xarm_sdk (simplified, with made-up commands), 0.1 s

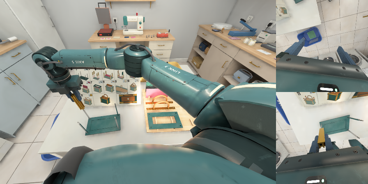R 520 70 216, 0 0 -100, -35 -94 0, 19. L 476 377 426, 0 0 -100, -61 79 0, 110. Base. Head -29 46. Camera 100 -39 585, 61 -34 -72, -49 -87 0
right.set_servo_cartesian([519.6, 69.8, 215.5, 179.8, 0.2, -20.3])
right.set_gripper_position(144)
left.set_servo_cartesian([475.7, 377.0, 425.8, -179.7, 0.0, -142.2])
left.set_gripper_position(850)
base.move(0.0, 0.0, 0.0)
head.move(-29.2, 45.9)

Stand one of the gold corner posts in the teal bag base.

right.set_servo_cartesian([519.6, 69.8, 211.5, 179.8, 0.2, -20.3])
right.set_gripper_position(0)
head.move(-29.1, 45.9)
